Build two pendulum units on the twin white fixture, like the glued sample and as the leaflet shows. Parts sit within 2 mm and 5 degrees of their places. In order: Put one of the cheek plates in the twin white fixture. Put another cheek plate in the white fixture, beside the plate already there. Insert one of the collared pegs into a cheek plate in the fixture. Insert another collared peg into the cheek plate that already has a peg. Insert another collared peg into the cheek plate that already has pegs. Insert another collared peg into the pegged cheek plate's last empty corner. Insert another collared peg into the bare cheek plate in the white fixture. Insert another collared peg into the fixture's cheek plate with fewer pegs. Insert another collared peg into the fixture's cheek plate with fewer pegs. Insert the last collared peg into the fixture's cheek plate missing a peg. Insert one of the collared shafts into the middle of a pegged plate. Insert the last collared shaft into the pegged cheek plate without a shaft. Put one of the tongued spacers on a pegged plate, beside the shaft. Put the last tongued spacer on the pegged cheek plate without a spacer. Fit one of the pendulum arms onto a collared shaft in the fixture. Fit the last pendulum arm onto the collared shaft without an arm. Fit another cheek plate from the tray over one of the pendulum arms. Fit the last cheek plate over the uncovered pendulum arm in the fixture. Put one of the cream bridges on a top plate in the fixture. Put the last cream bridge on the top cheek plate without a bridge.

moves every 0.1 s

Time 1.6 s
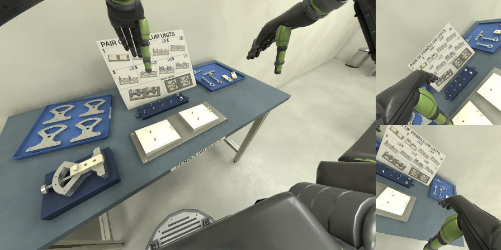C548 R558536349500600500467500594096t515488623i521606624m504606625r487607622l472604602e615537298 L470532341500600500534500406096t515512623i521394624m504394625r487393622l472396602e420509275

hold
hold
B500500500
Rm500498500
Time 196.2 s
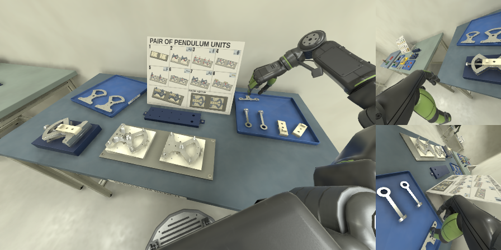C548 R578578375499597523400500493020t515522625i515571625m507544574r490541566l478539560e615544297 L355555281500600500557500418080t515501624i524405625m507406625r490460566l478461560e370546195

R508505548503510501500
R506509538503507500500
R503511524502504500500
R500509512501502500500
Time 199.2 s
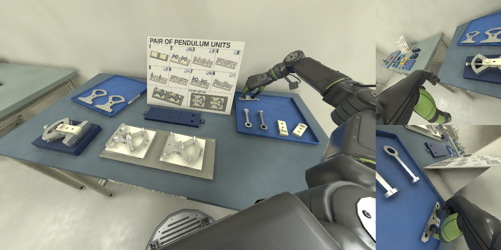C548 R581595389501596526400500505019t515523625i515569626m507544574r490541566l478539560e608549306 L355555281500600500557500418080t515501624i524405625m507406625r490460566l478461560e370546196

Rt500506500i500495500
Rt500508499i500495500
Rt500508499i500495500
Rt500507499i500494500
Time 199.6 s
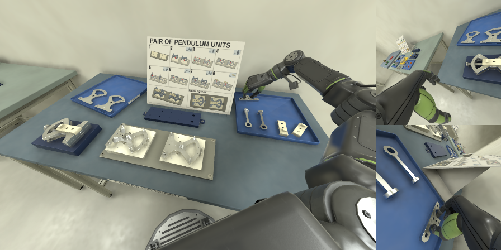C548 R581595389501596526400500504009t515530625i515563626m507544574r490541566l478539560e608549306 L355555281500600500557500418080t515501624i524405625m507406625r490460566l478461560e370546196

Rt500505500i500494500
Rt500503499i500497499
Rt501508497i501492497m500500498r500500498l501500498
Rt502513496i502487495m500500497r500500497
Rt502514496i503486495m500500497l501500497
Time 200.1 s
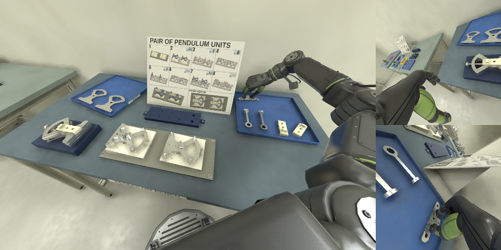C548 R581595389501596526400499504007t515531624i515561625m507544572r490541564l479539558e608549306 L355555281500600500557500418080t515501624i524405625m507406625r490460566l478461560e371546195

Ri502485495m500500497r500500497
Ri502486495m500500497r500500497l501500497
Rm500500497r500500497
Rm500500497r500500497l500500498
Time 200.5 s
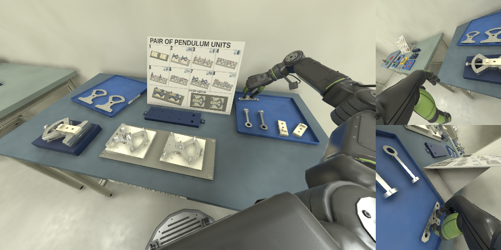C548 R581595389501596526400500504007t515531624i515561625m507544568r490540560l480539554e608549306 L355555281500600500557500418080t515501624i524405625m507406625r490460566l478461560e371546195

R501499499m500500497l500500498
R501494499m500500497r500501497l500501498
R501487500t501511497i502488497m500500497
R500484500t500507498i501493498m500500497l500501499e499492500
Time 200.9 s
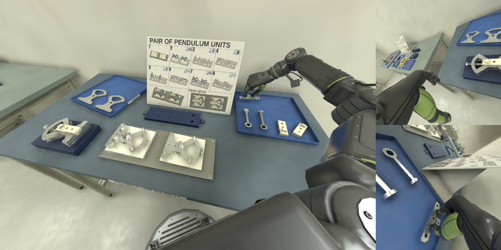C548 R581592389501596526400500504007t515531624i515561626m507544564r491541557l479540552e608548305 L355555281500600500557500418080t515501624i524405625m507406625r490460566l478461560e370546195

R499485499t500506498i501494498r499501499l500501500
R500491499t500506499m499500500r499501500l500501500
hold
Rm500500502
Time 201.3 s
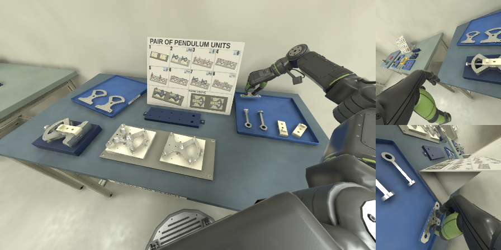C548 R581590389501596526400500504008t514530625i516561625m506544564r490542557l479541552e608547306 L355555281500600500557500418080t515501624i524405625m507406625r490460566l478461560e370546195

hold
hold
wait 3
R500492497
R499482495
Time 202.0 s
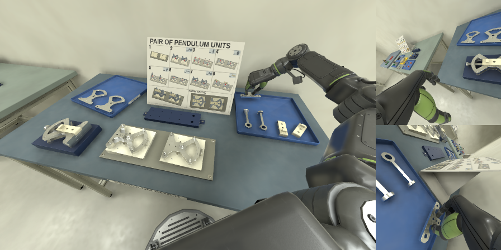C548 R581589389501596526400500504008t514530625i516561625m507544565r490542557l479541552e608546305 L355555281500600500557500418080t515501624i524405625m507406625r490460566l478461560e370546195

R499468491
R497456485499501500500
R493451476499504501500
R486453468499508501500
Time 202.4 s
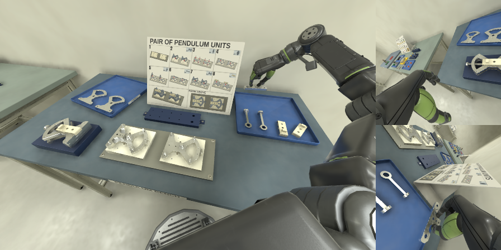C548 R579573382501597526400499507008t514530625i516561625m507544565r490542557l479541552e612543301 L355555281500600500557500418080t515501624i524405625m507406625r490460566l478461560e370546195

R479465461498512502500
R473479457497515503500t501508497i501492498
R469489455497517504500t501510497i501491498m500500499
R467494455497518504500t502511497i502489497m500501498r500501499l500501499
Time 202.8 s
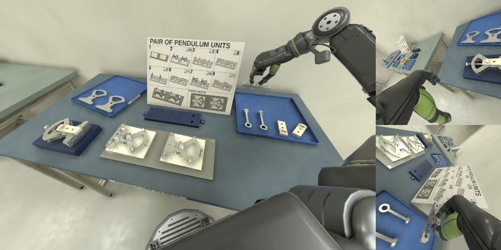C548 R569562365503597522404496528007t515531624i515562625m507544565r490542557l479541552e620545289 L355555281500600500557500418080t515501624i524405625m507406625r490460566l478461560e370546195

R466496454496519504500t502512497i502487496
R466496454496519504500t501513496i502486495r500501499
R465496456497519504500t501514496
R464497458497519503500
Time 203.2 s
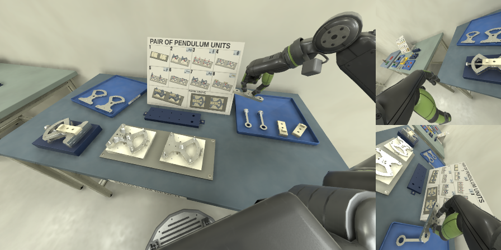C548 R554561345504598518416493554007t515531624i515561625m507545563r490543556l478542551e624548282 L355555281500600500557500418080t515501624i524405625m507406625r490460566l478461560e370546195

R462497460496520503500
R460496463496521503500
R458495467496522503500e482473529
R456496470496523503500e472462537
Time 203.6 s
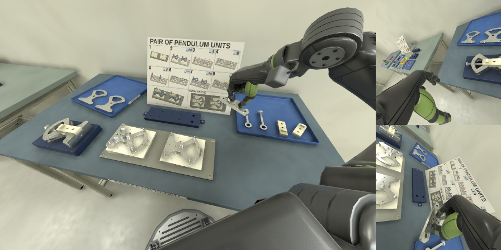C548 R537559329505599511437494577007t515531624i515561625m507545563r490543556l478542551e619541290 L355555281500600500557500418080t515501624i524405625m507406625r490460566l478461560e370546196

R455495474497524502500e459453543
R453496477496524501500e446448545
R452496481496525501500e434446539
R451496484496525501500e425449531
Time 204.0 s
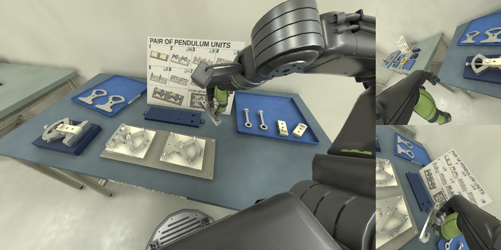C548 R517557318506600505468497595007t515531624i515561625m507545563r490543556l478542551e597519307 L355555281500600500557500418080t515501624i524405625m507406625r490460566l478461560e371546196

R450495486497524501500e421454520
R450497488497524500500e422454505
R453502489497523500500e427461495
R458510490498521500500e434469489
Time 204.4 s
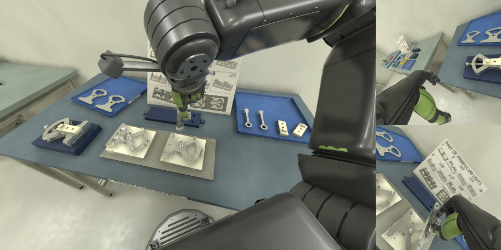C548 R496557312508600498504502600007t515531624i515561625m507545563r490543556l478542551e565500311 L355555281500600500557500418080t515501624i524405625m507406625r490460566l478461560e371546196

R471526492499516500500e448486494
R485539494499510500500e462502503
R496542497
R502538498
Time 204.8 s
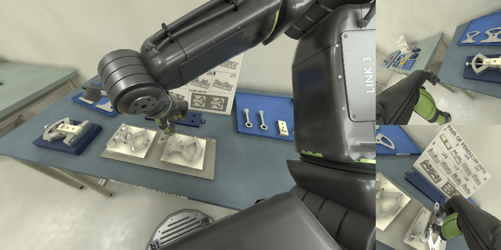C548 R488571310508600496520503598007t515531624i515561625m507545563r490543556l478542551e548499311 L355555281500600500557500418080t515501624i524405625m507406625r490460566l478461560e371546196

R504527498
R503516498500500500500
R501506499
Rt501509497i501491497r500500499
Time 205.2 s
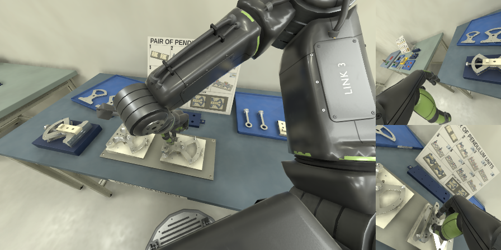C548 R488580309508600495520503598007t515531624i515561625m507545563r490543556l478542551e545502314 L355555281500600500557500418080t515501624i524405625m507406625r490460566l478461560e371546196

R501499500t501506499i501494499
Rm500500501r500500501l500499501
Rm500499501
Ri501493498m500499502
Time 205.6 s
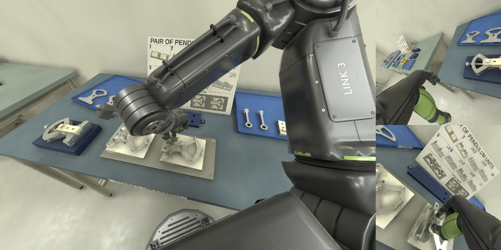C548 R488580309508600495520503598008t515531624i515562626m507545564r490543557l478541552e545502314 L355555281500600500557500418080t515501624i524405625m507406625r490460566l478461560e371546196

R502499500
hold
hold
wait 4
R501500500501501501500
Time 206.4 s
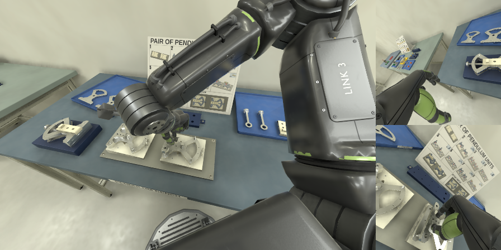C548 R489580309508600495520503598007t515531625i516561626m507544565r490543557l478541552e545502314 L355555281500600500557500418080t515501624i524405625m507406625r490460566l478461560e371546196

R501502500
R501503499502500500500
R501503499502500500500
R501503499
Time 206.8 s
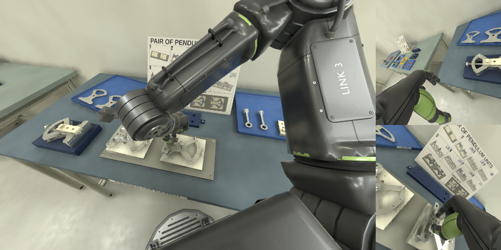C548 R488581309507600498521501598007t515531625i516561626m507544565r490543557l478541552e543503314 L355555281500600500557500418080t515501624i524405625m507406625r490460566l478461560e371546196

R501503499501500501500
R501504500
R500504500
R500505500
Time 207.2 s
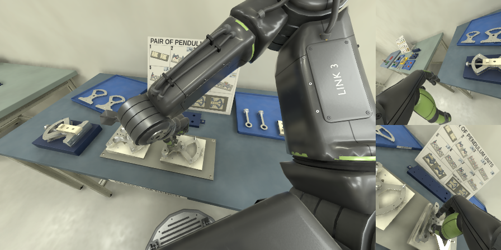C548 R488583309507600499521500598007t515531625i516561626m507544565r490543557l478541552e542503314 L355555281500600500557500418080t515501624i524405625m507406625r490460566l478461560e371546196

R501505500
R501504499
R501504499
R501505500
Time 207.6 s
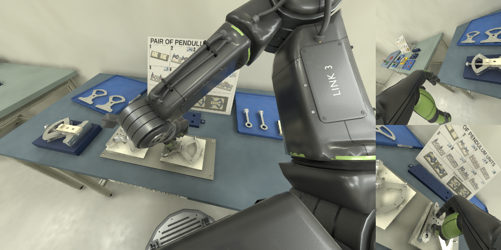C548 R488586309507600499521500598007t515531625i516561626m507544565r490543557l478541552e541504315 L355555281500600500557500418080t515501624i524405625m507406625r490460566l478461560e371546196

R500505500
R500503500
hold
R501499500t501509497i501492497l501500500
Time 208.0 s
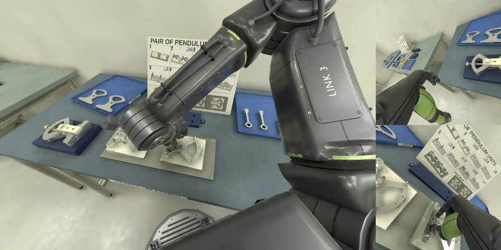C548 R488587309507600499521500598007t515531625i515561626m507544565r490543557l478541552e540505315 L355555281500600500557500418080t515501624i524405625m507406625r490460566l478461560e371546196

Rm500501499
Rm500501498r500500499l500501499
hold
hold
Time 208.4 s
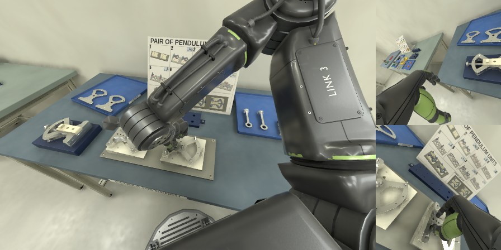C548 R488587309507600499521500598008t515531624i515561625m507545563r490543556l478542551e541505315 L355555281500600500557500418080t515501624i524405625m507406625r490460566l478461560e371546196

hold
Rt501505499i501495499
Rt500501500i500499500
Rt500498500i500502500
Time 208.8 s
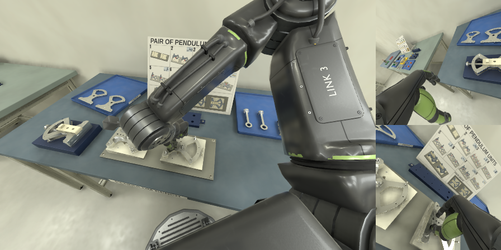C548 R488587309507600499521500598008t514530624i515562626m507545563r490543556l478542551e541505315 L355555281500600500557500418080t515501624i524405625m507406625r490460566l478461560e371546196

Rt500496500i500504500
Rt500494500i499507500m500500502r500499502l500499501
Ri500506500m500501504r500498504l500500503
Rm500499506r500499503l500499504
